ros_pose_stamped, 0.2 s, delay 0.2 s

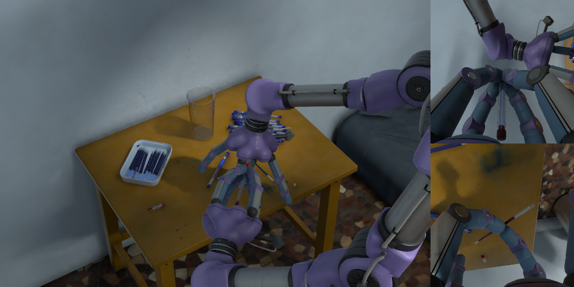R 609 -71 52, 8 25 -97, -16 96 23, 0, tips 0 -9 163, 129 0 171, 0 8 163, -117 0 176. L 518 64 249, 25 -94 24, -56 -35 -75, 4, tips 0 11 178, 11 1 179, 0 -12 178, -13 1 178. Camera -64 1067 1420, 41 -61 -68, -85 -53 -3
right_pose: {position: {x: 0.6085, y: -0.0714, z: 0.0525}, orientation: {x: -0.076, y: 0.988, z: 0.121, w: 0.050}}
right_gripper: {position: 0.0000}
right_thumb: {thumb_x: 0.0000, thumb_y: -0.0085, thumb_z: 0.1630}
right_index: {index_x: 0.1292, index_y: 0.0000, index_z: 0.1709}
right_middle: {middle_x: -0.0004, middle_y: 0.0081, middle_z: 0.1633}
right_ring: {ring_x: -0.1166, ring_y: 0.0000, ring_z: 0.1765}
left_pose: {position: {x: 0.5183, y: 0.0639, z: 0.2493}, orientation: {x: 0.282, y: -0.547, z: 0.771, w: 0.165}}
left_gripper: {position: 0.0038}
left_thumb: {thumb_x: 0.0000, thumb_y: 0.0112, thumb_z: 0.1780}
left_index: {index_x: 0.0107, index_y: 0.0005, index_z: 0.1786}
left_middle: {middle_x: -0.0004, middle_y: -0.0122, middle_z: 0.1777}
left_ring: {ring_x: -0.0125, ring_y: 0.0006, ring_z: 0.1778}

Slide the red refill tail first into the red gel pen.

right_pose: {position: {x: 0.6076, y: -0.0757, z: 0.0585}, orientation: {x: -0.089, y: 0.987, z: 0.126, w: 0.043}}
right_thumb: {thumb_x: 0.0000, thumb_y: -0.0007, thumb_z: 0.1569}
right_index: {index_x: 0.1299, index_y: 0.0000, index_z: 0.1705}
right_middle: {middle_x: -0.0003, middle_y: -0.0043, middle_z: 0.1536}
right_ring: {ring_x: -0.1165, ring_y: 0.0000, ring_z: 0.1766}
left_pose: {position: {x: 0.5194, y: 0.0659, z: 0.2481}, orientation: {x: 0.289, y: -0.548, z: 0.768, w: 0.163}}
left_gripper: {position: 0.0000}
left_thumb: {thumb_x: -0.0030, thumb_y: -0.0087, thumb_z: 0.1650}
left_index: {index_x: -0.0195, index_y: 0.0013, index_z: 0.1564}
left_middle: {middle_x: -0.0007, middle_y: 0.0148, middle_z: 0.1592}
left_ring: {ring_x: 0.0185, ring_y: 0.0016, ring_z: 0.1549}
